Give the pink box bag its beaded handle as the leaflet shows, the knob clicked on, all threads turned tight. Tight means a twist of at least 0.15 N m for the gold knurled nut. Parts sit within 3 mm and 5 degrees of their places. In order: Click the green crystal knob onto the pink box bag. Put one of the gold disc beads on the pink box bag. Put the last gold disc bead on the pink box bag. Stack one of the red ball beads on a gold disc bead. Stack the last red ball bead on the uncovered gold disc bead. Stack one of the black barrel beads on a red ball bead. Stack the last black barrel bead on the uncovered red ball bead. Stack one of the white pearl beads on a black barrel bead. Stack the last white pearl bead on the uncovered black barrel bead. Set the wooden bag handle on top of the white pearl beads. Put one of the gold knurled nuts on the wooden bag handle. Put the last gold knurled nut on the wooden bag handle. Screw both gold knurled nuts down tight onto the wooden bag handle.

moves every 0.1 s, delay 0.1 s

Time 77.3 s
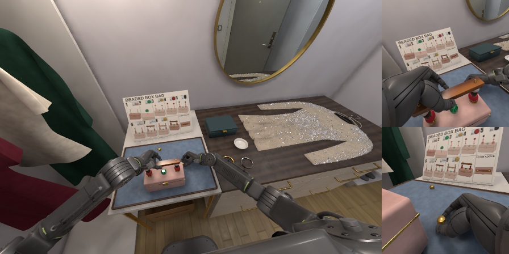C545 R488669343434571475465500594009t514523605i513552605m505537560r492534553l482533548e570618276 L466624318547588510521500402018t512483605i513441606m506462555r491465550l481466545e397607240

Rr500500498l500500498 Lr501502503l501500502
Rm500500497r499500498l500500498 Lm499501504r500500502
Rt500511497i502490497r499500498l500500498 Lm499501503r500500502l500500501
R500498499t500513496i502488496m500500497r500500498 Lt500499500i500501500l500500501
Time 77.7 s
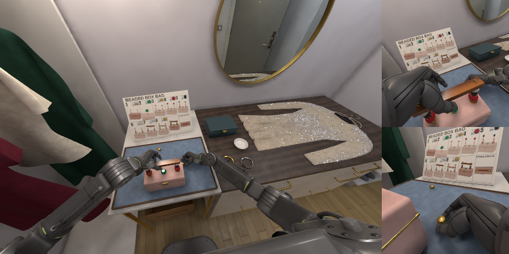C545 R488669343434571475465500594009t514523605i513552605m505537557r492534551l482533546e570618276 L466624318547588510521500402024t512486605i513435606m505463561r492467553l482466547e397607240

R500492499t500511497i501490497r500501498l500501498 L500493499m500500501l500500501
R500482499t499508498i500493498m500500498r500501498 L500485500r500499501l500500501
R500465498t501506499i501494499 L499481504l500500501
R500450498m500501500r500501500l500501500 L496482510500499499500r500499501l500501502
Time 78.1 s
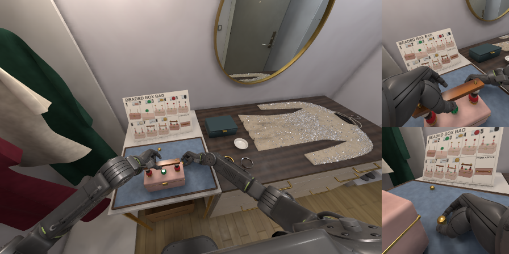C545 R488666343434571475465500594009t512524604i513553605m506537555r492535549l482534544e573618276 L466622318547588511522500402022t512485605i513436606m505464562r492467555l482467549e397606242

R500439496i501493498m500500501l500500501 L490492525501499497500
R499435495t502508498i501491497 L484503539501498495500
R497433492t502509498i501490497 L479517548502497494500
R496434487t501511497i501490497m500501499r500501499l500501499 L477528549503496492500
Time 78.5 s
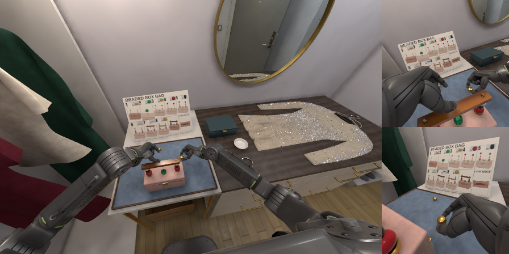C545 R488646342434571476465500594009t513523605i513553606m506537555r492535549l482534545e578615277 L462620327550586511523500403022t512485605i513436606m505464562r492466555l482467550e397605246

R494437479t501512497i501489496m500501498 L477539546503495491500
R492441471t502513497i502487496r500501498 L477546541503494491500
R491449462l500500499 L479550537503494491500
R491458456m500500499 L479552535504494491500e514508509
